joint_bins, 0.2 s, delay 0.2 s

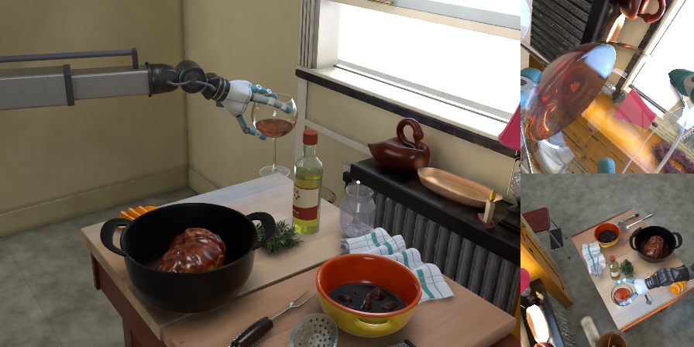R joints -28 157 157 -1 -28 0, 909 454 272, 78 41 -46, 41 22 89, 113, tips 0 -67 148, 55 31 147, -55 31 147. Torso joints 749. Camera 1131 -999 780, -16 89 -42, 98 18 1

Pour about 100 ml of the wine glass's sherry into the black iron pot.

128 129 129 128 124 128 176 128 128 128 128 128 128 128 128 128 144
